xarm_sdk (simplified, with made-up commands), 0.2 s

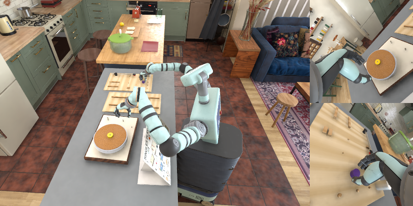R 676 -386 36, 0 -1 -100, 92 -38 1, 35, tips 13 16 104, 20 63 105, 5 63 105. L 503 332 322, 0 -1 -100, -98 -20 0, 43, tips 12 -12 104, 20 -67 105, 6 -67 105. Base. Camera 111 970 1089, 23 -70 -68, -95 -32 1
right.set_servo_cartesian([675.5, -386.3, 36.1, 179.7, 0.3, 67.6])
right.set_gripper_position(365)
right.move_thumb(12.7, 15.8, 104.3)
right.move_index(19.8, 63.2, 105.5)
right.move_middle(5.4, 62.9, 105.2)
left.set_servo_cartesian([503.3, 331.9, 322.3, 180.0, -0.3, -78.7])
left.set_gripper_position(450)
left.move_thumb(12.1, -11.7, 104.4)
left.move_index(20.5, -66.8, 105.5)
left.move_middle(5.6, -67.1, 105.4)
base.move(0.0, 0.0, 0.0)

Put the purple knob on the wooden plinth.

right.set_servo_cartesian([675.3, -386.5, 27.5, 179.9, 0.2, 67.6])
right.set_gripper_position(295)
right.move_thumb(12.7, 19.8, 104.3)
right.move_index(19.8, 59.2, 105.5)
right.move_middle(5.4, 58.9, 105.3)
left.set_servo_cartesian([503.3, 331.8, 322.3, 180.0, -0.3, -78.7])
left.set_gripper_position(449)
left.move_thumb(12.2, -11.7, 104.4)
left.move_index(20.4, -67.1, 105.4)
